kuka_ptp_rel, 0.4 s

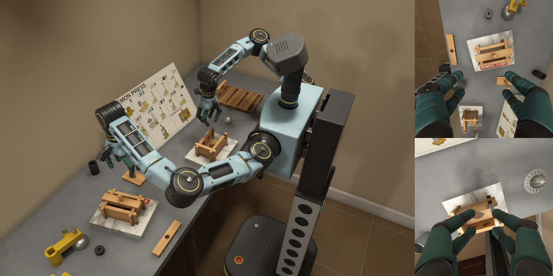R joints 114 27 -105 109 -71 81 7, 400 -48 165, 0 -1 -100, -34 -94 1, 27, tips 18 -22 131, 19 21 131, -19 22 131, -19 -22 131. L joints 113 69 -88 84 -84 114 16, 462 431 283, 0 -1 -100, 100 -1 0, 70, tips 19 43 131, 19 -43 131, -19 -43 131, -19 43 131. Torso joints 662. Base. Camera -170 977 1113, 37 -65 -67, -88 -48 -1

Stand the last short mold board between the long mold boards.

R: PTP_REL {A1 2.67, A2 13.38, A3 -5.34, A4 0.01, A5 -1.62, A6 1.44, A7 1.85}
R: GRIP(27.5)
L: PTP_REL {A1 0.03, A2 -0.03, A3 0.01, A4 -0.12, A5 -0.01, A6 0.05, A7 -0.09}
L: GRIP(69.2)
